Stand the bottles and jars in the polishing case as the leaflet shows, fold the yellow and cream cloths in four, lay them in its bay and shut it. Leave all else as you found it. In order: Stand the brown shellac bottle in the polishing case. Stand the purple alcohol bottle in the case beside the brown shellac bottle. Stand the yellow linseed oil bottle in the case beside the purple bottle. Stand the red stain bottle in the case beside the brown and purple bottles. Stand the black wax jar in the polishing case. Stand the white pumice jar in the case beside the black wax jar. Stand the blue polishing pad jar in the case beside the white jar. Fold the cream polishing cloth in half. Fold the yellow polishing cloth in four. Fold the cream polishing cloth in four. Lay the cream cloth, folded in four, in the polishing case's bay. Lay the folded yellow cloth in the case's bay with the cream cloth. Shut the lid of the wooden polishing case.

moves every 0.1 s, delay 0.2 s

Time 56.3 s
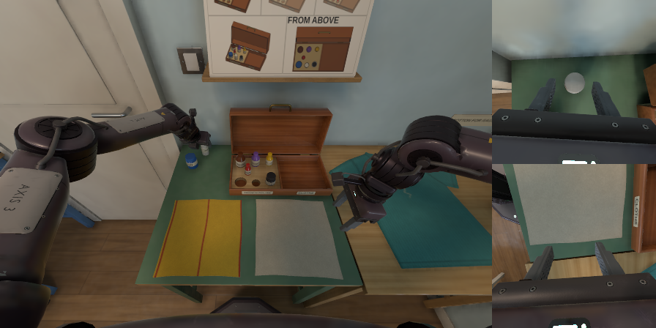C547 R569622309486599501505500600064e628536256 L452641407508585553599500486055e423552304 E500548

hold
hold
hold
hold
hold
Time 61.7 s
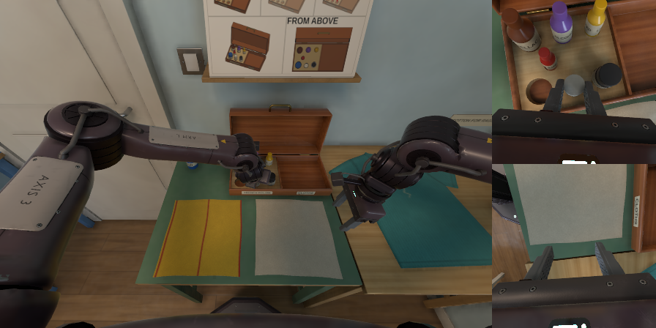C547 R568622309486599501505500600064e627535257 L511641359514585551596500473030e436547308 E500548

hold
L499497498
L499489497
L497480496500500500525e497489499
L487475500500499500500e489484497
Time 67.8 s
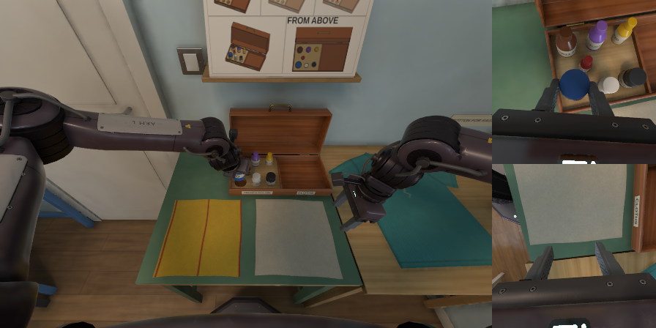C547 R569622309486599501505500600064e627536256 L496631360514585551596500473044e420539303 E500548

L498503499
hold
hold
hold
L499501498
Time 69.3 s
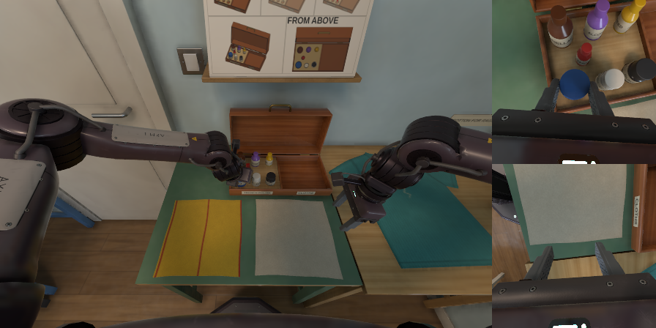C547 R569622309486599501505500600064e627536256 L496640359514585551596500473044e422544304 E500548

L499504499
L499502499
L499501498
hold
hold
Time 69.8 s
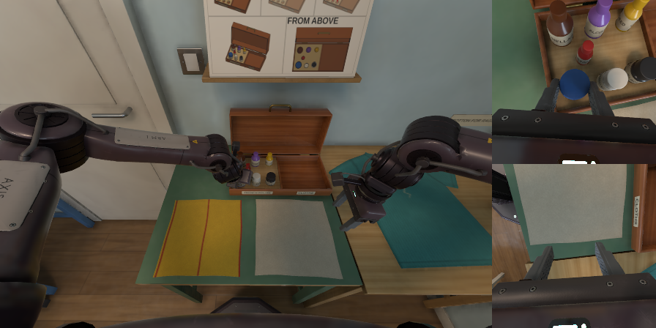C547 R569622309486599501505500600064e628536256 L496642359515585551596500473044e423545305 E500548

L499499499500500500500
hold
hold
hold
L499499499500500500513
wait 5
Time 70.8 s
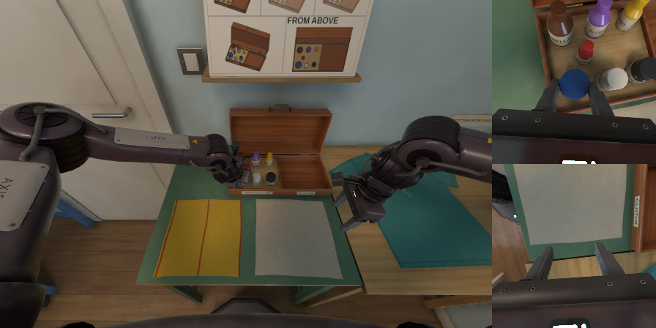C547 R569622309486599501505500600064e627536256 L496641359515585551596500473044e423545304 E500548

R499500499500500500466 L499496499
R499503499 L499487499500501500500
R499505499 L500479497500502501473
R499506499 L503481490499506502500
R499506499 L507487484498511503500
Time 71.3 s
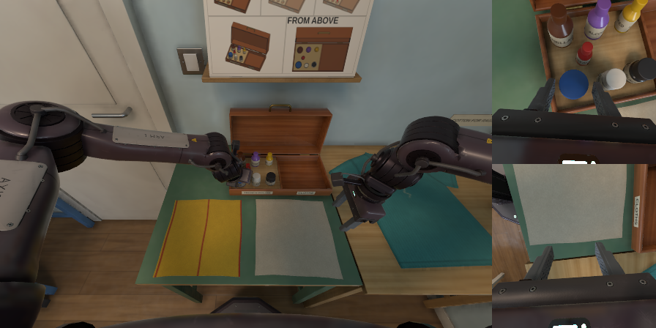C547 R569623309486599500505500600060e627536256 L496639359515585551596500472057e422544304 E500548

R499506499e500505503 L509496481497515504500e504491501
R499506499e501508503 L510502479496517505500
R500506499 L510504478496517505500
R500506499 L509504477497517504500
R499508499 L509504477497517504500
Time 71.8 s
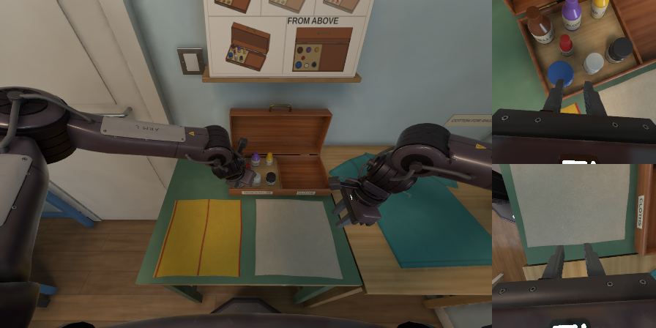C547 R568627309486599500505500600030e628538257 L500634351519588543588504452030e422539304 E500548

R498510499 L509504478496517505500
R499511499 L509504477496517505500
R499511499e499506505 L509504477497517505500
R499511499e499508504 L509504478497517505500e511494502
R499511499e499507504 L509503478496517504500e512494502
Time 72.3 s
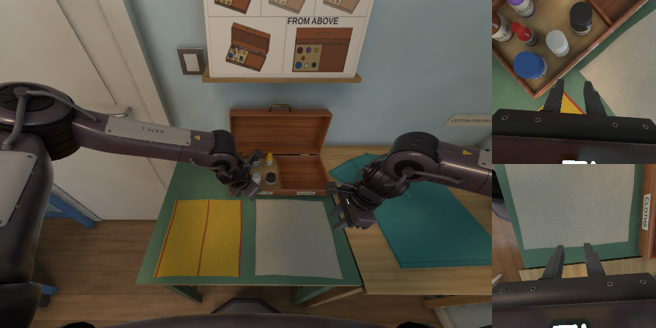C547 R569632309486599500505500600030e627540259 L506637339523592530567507426030e425538304 E500548

R499510499e499507504 L509503478496517504500
R499510499 L508504477497517505500
R499508499 L508504478497517505500
R499505499 L508503478496517505500
R499504499 L508503478496517505500
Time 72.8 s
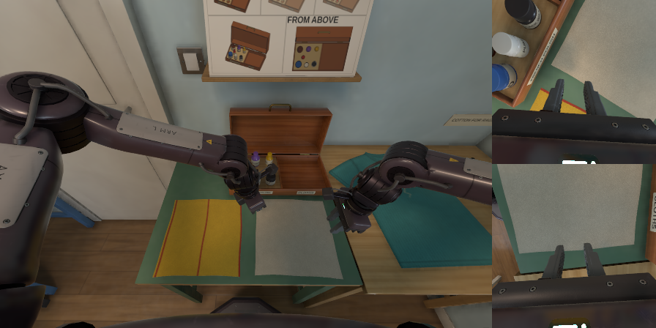C547 R568638309486599500505500600030e627543260 L511639327522596516538507408030e431535305 E500548

R499505499 L508503478497517504500
R499505499 L507503479497516504500e519497501
R499505499e499504503 L506504481497514504500e520497501
R499505499 L505505486498510503500
R499504499 L502506490499507502500
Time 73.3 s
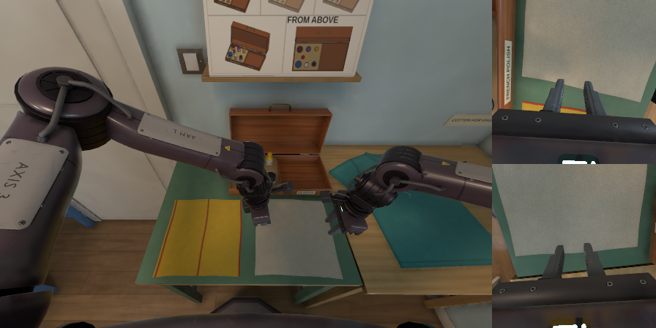C547 R568641309486599500505500600030e627544261 L516641316517599503506502400030e441534306 E500548

L500503496
R499500499
hold
hold
hold
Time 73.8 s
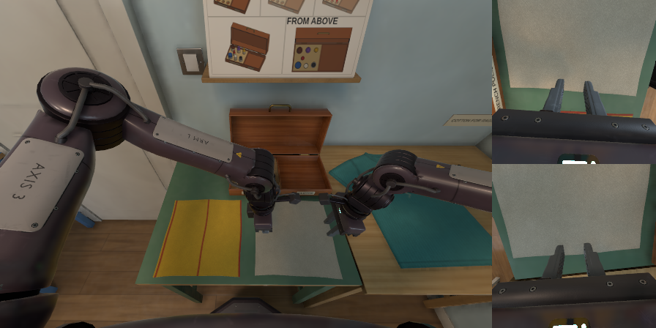C547 R568644309486599500505500600030e627546262 L517644312513599500495500400030e445534306 E500548

L499500499
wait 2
R499511500 L500511500
R499523500e498511508 L501523501
R500526500 L501527501
R500522500 L500523500
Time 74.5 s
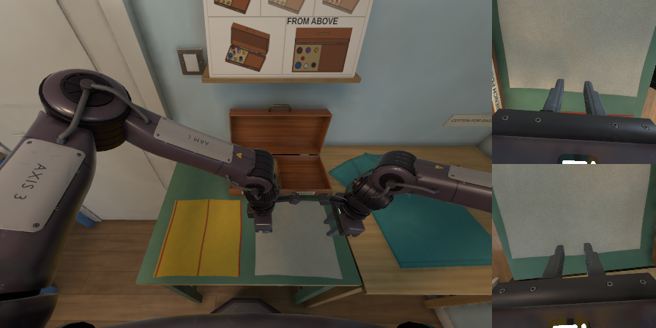C547 R568646310486599501505500600030e626546263 L518646312514599500495500400030e446536307 E500548

R499514499 L499514499
R499506498501501499492 L499506498500501499492
R498502498 L498503498
R498502499500500500490 L497503499500500500490
R498502499
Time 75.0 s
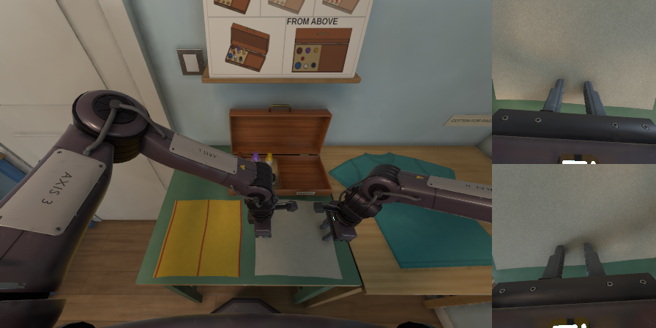C547 R568656310486599501505500600030e625550265 L518656313514599500495500400030e448543308 E500548

R498502499500500500490 L497503500500500500490
R498502499500500500490 L496503500500500500490
R498502499500500500495 L496503499500500500495
R498502499500500501495 L496503499500500501495
R498502499 L496503500
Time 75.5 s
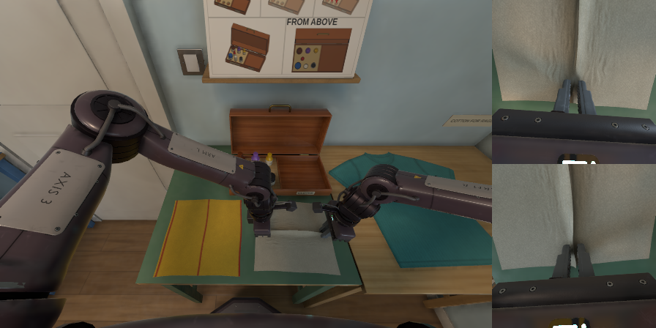C547 R568656310487599501505500600010e625550267 L518656313515599500494500400010e447543308 E500548

hold
hold
R499491499 L497492499
R500479498 L498480498e497485498
R500469495 L500469496e496479497
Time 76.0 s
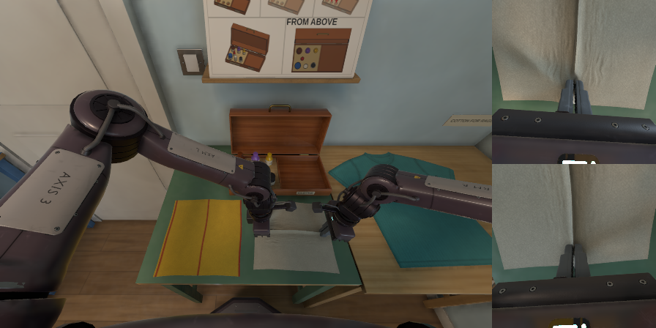C547 R567656310486599501505499600003e625550267 L517656313514599500494500400003e447543308 E500548

R500465491 L500465491500500500500e495478496
R499465487 L499465487
R498466484 L499466485
R498466484 L499466483
R498467483 L499467482
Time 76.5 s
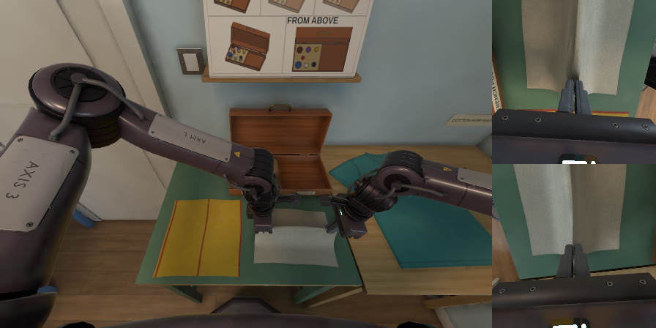C547 R567640307486599501505499600002e628547258 L517640309514599499494500400002e444532306 E500548

R498467482 L499467482e494481493
R498470483 L498470484e495482493
R498487492 L499487492
R499506503499500499500 L500506503
R500517517 L500517517
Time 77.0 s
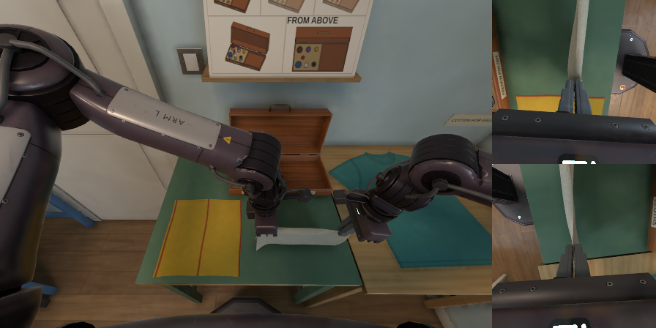C547 R567622298486599502505499600002e631546249 L517622301514599500494500400002e440521302 E500548

R500520527e494494524 L501520527
R500520530 L501521530
R501519530 L501520530
R501520528 L500520528
R501521528 L500521527
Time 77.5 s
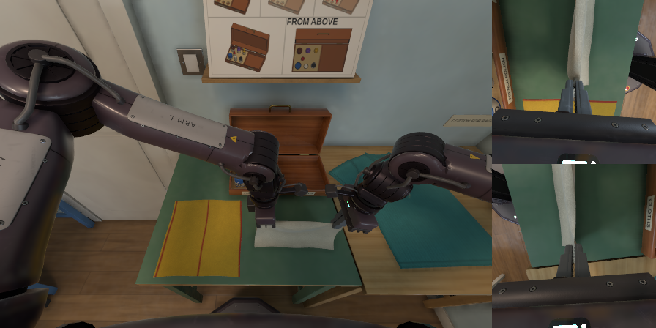C547 R567630308486599500505500600002e628545258 L518631310514599499494500400002e442527304 E500548

R501523526 L500524526e513515503
R501525525e488502523 L501526525
R501526522 L501525522
R500524519 L500524519
R499522514 L499523514
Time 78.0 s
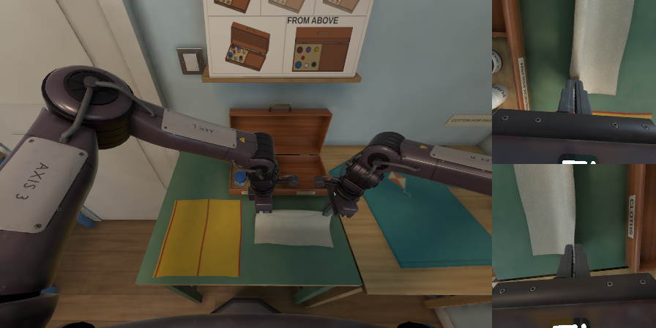C547 R568643323486599500505501600002e622546271 L518643326513599499494500400002e448535306 E500548

R499518510 L500518510
R500510504 L500510505
hold
hold
R499498499
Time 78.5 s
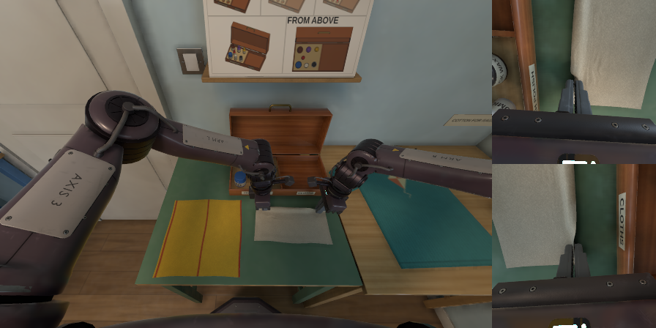C547 R568654331486599500505500600002e617549278 L519654333514599499494500400002e452543307 E500548

R499499500500500500520 L499499499500499500520
hold
hold
hold
hold
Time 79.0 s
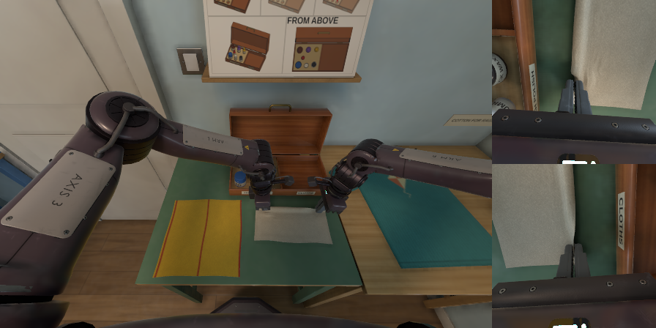C547 R568654331486599501505500600002e617549278 L519654333514599499495500400002e452543307 E500548

hold
L499499500
R499499505 L499499505
R500498511 L499499511
R500498513 L500499513
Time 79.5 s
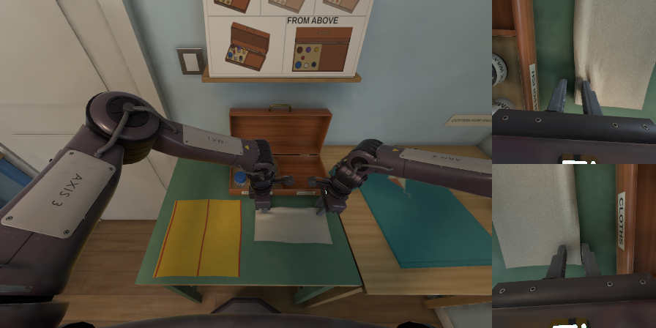C547 R568654331486599501505500600022e617549278 L519654334514599499495500400022e452543307 E500548

R500497511 L500497511
R499487506 L499487506
R497477501501500500508 L496477500500500500508
R483476493e498490502 L483476493e482480499
R467481488 L468481487e468479498
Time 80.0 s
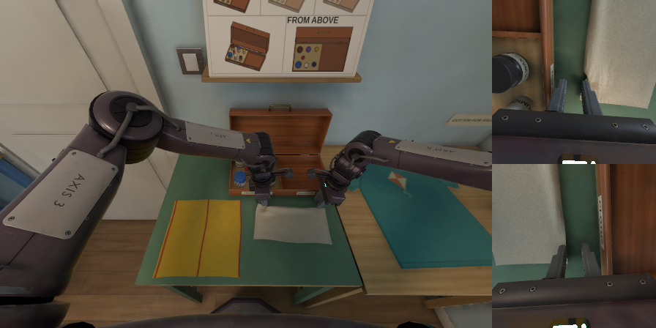C547 R568650336486599501505500600022e615548280 L519650339514599499495500400022e454543306 E500548

R455489485500499500500 L455489484e458484497
R450495483 L449496482500499499500e455490495
R448498483500499500500 L448498481e454494492
R448499482 L448499479500499500500e450500488
R449497482500499500500 L449498480e451502485
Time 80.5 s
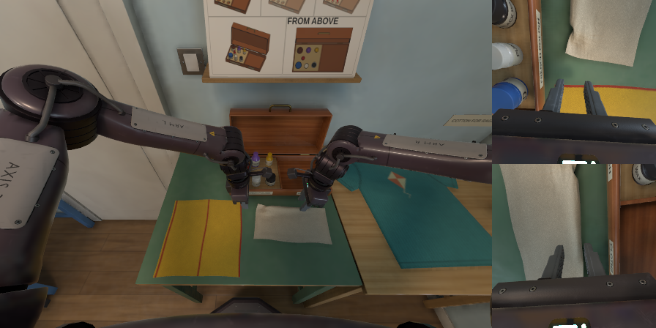C547 R548644330486599501504500600030e612545285 L498644332514599500496500400030e435533305 E500548

R449497481 L449498480500499500500e451505481
R448498482500499500500 L449498480e450508476
R448499482500499500500 L448499480499499501500e451512472
R449498483500499500500 L448498481499499501500e453513467
R450498483500499500500 L449498481500499500500e456515462
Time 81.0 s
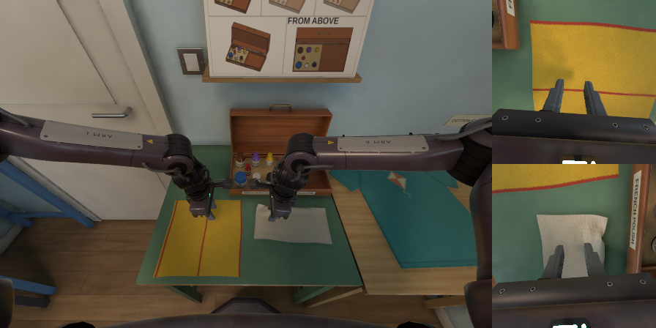C547 R520643320487599501502500600030e596547297 L471643321515599500498501400030e406534295 E500548

R451497483500499501500 L451498481500499500500e458518457
R454498483500499501500 L454499482e466517458
R466502487 L466502486500499501500
R479504492 L479504491
R492503497 L491503495
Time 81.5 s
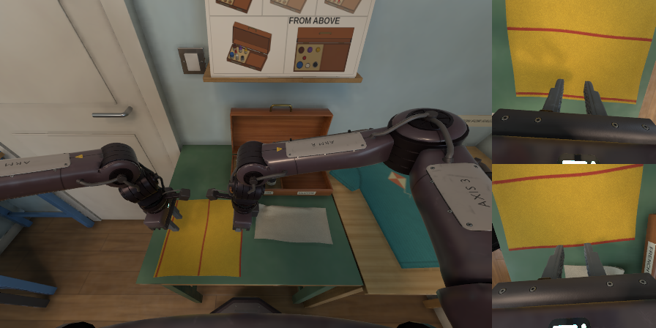C547 R494642312486599500501500600030e575549306 L444642312515599500499500400030e383542272 E500548

R499500499
hold
hold
hold
hold
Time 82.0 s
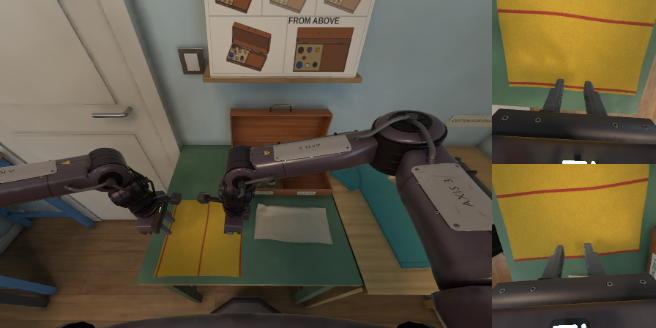C547 R489643310486599500501500600030e569550307 L440644310514599500500500400030e379544267 E500548

R502500499
L502499500
hold
hold
hold
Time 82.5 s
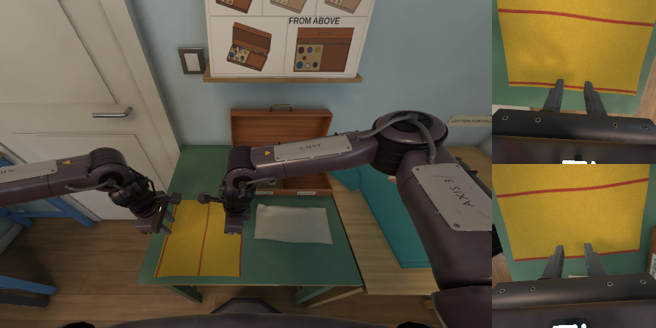C547 R490643311486599500501500600030e569551307 L440644311514599500500500400030e379544267 E500548

R502511499 L502511499
R503523500 L504522500
R503527500 L503525501
R501523501 L502522501e504514508
R501515499 L501515500e501513504
R500506498501500500492 L501507499500500500492e501508502
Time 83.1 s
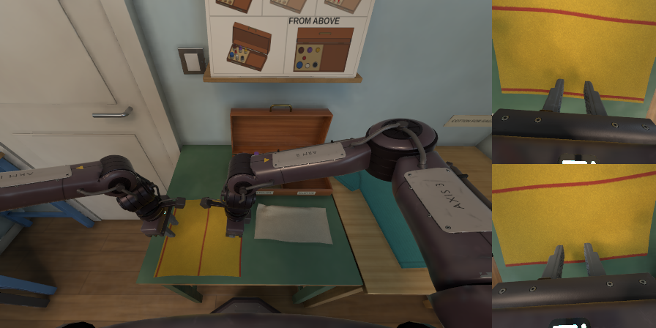C547 R490652311486599500501500600030e569555307 L441652311514599500500500400030e381546271 E500548

Re498500500 L500503498e500504502
R500502499500500500490 L499503498500500500490
R499502500
R499502500500500500490 L498503498500500500490
R499502500500500500490 L498503499499500500490
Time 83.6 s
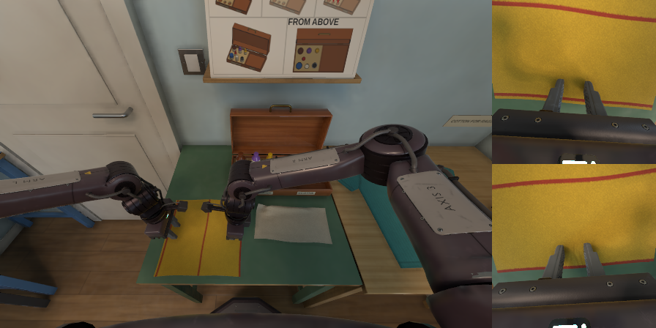C547 R490656311486599501501499600022e567558308 L441656312514599500500500400028e381551271 E500548

R500502499500500500494 L498503499499500500491
R500502499500500500495 L498503498500500500494
R499502499 L498503498500500500495
hold
hold
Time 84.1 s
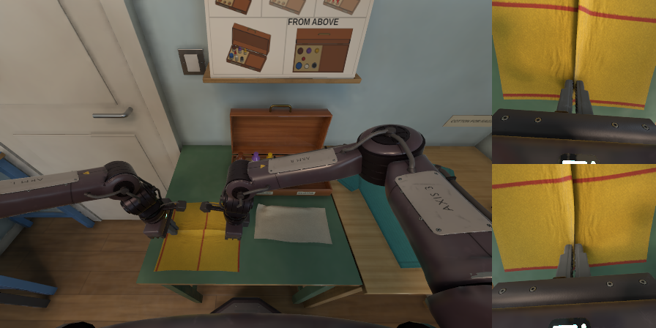C547 R489656311486599501501500600003e566558308 L440656312514599500500500400003e380551271 E500548

R501502500
hold
R501500500 L499501499
R501491499 L499491498
R502479498 L501479498
R503469495 L503469495
R503465491e505480501 L503465491
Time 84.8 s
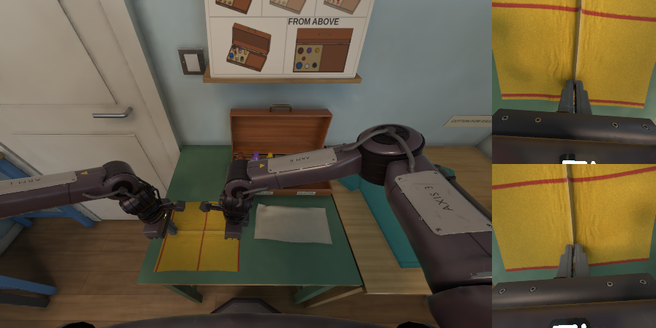C547 R489654311486599500501500600002e567557307 L440654311515599500499500400002e380550269 E500548

R501465488e504479500 L502465487
R501466485 L501466485
R500466484e502480499 L501467484
R500467483e500473498 L501467483
R500467482e498467496 L501466482
